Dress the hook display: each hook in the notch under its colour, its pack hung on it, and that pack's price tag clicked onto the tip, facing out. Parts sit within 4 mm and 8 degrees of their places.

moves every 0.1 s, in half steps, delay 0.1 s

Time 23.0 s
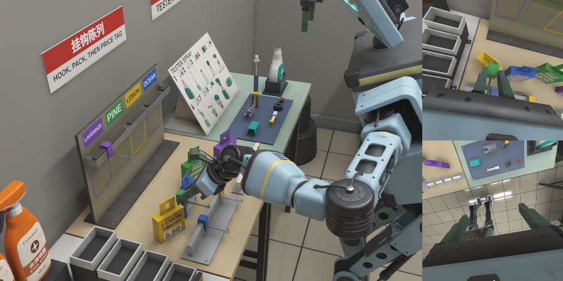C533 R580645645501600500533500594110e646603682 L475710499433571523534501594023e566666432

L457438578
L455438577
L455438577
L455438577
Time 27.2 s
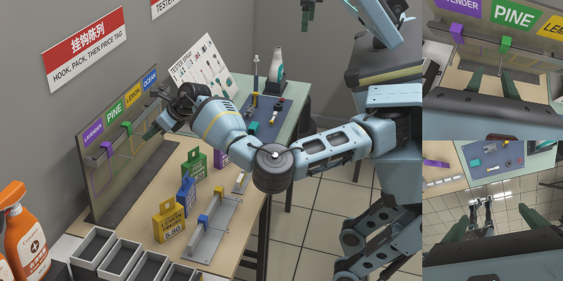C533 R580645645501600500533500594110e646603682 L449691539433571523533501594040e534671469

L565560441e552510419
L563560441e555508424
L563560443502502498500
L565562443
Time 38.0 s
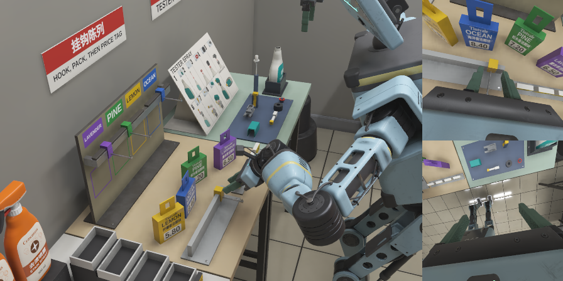C533 R580645645501600500533500594110e646603682 L507733531434571524535501594040e557683443

L479524510
L481522510
L487512505
L496504502
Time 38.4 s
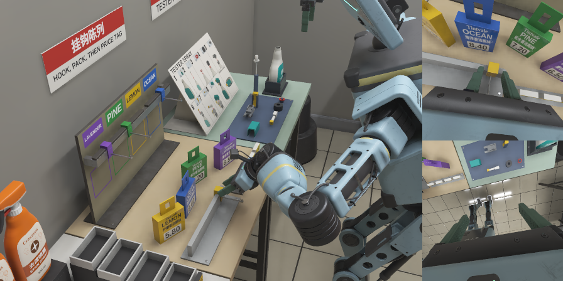C533 R580645645501600500533500594110e646603682 L502738533434571524534501594040e555687446

hold
hold
L500500500500500500460
hold
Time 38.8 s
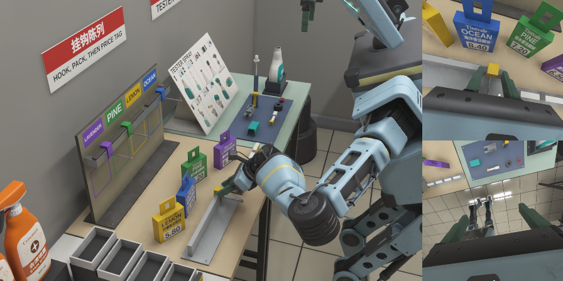C533 R580645645501600500533500594110e646603682 L502738533434571524534501594036e555687446

hold
hold
hold
hold
L500490500
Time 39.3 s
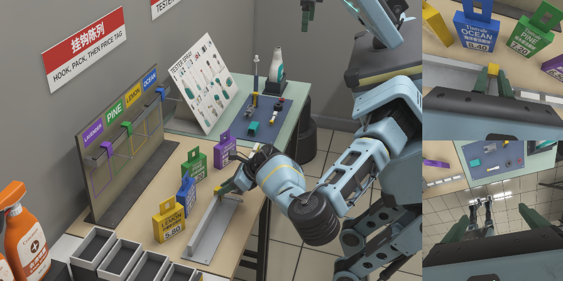C533 R580645645501600500533500594110e646603682 L502738533434571524534501594023e555687446

L500470500
L498448502e490474497
L496430504e488468499
L482420516e479474512
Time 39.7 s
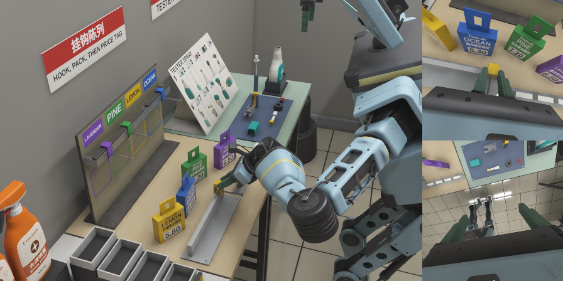C533 R580645645501600500533500594110e646603682 L502730533433571524534501594023e554684445

L460420536
L444426550
L435430557
L433434559
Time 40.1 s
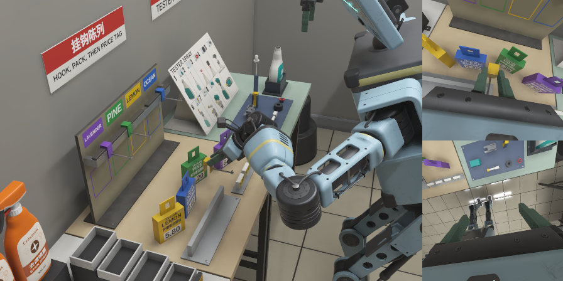C533 R580645645501600500533500594110e646603682 L490711543434571524534500594023e544679456

L433436559e452480569
L433434559
L433434559
L433434559
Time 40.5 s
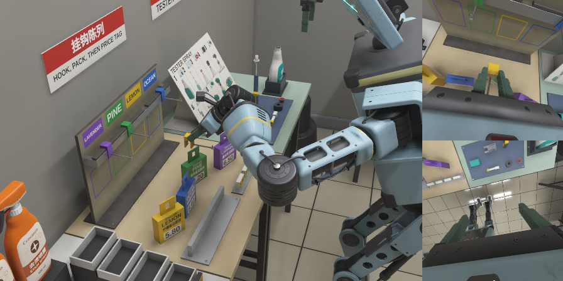C533 R580645645501600500533500594110e646603682 L477698555434571523534500594023e536676468

L433436557
L433436557500500502500
L433434559e478456584
L427444558e484454587
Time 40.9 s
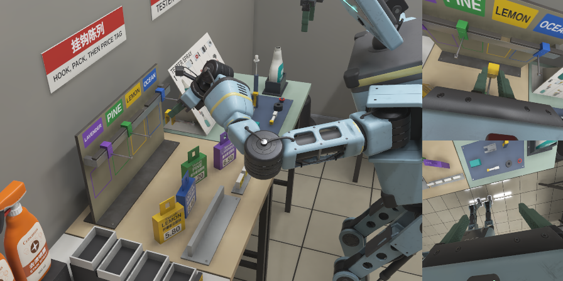C533 R580645645501600500533500594110e646603682 L462684567434571523534501594023e529670485

L419458555
L424478546
L438494529
L458504515
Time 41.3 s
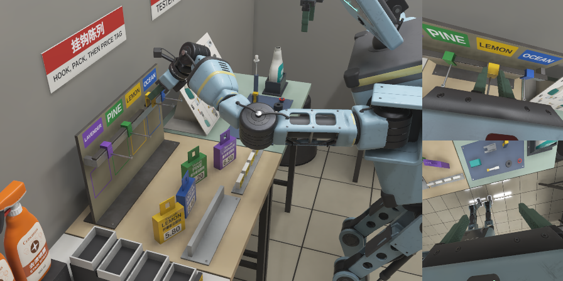C533 R580645645501600500533500594110e646603682 L446676578434571523534501594023e527661505

L479504506
L492502501
hold
hold
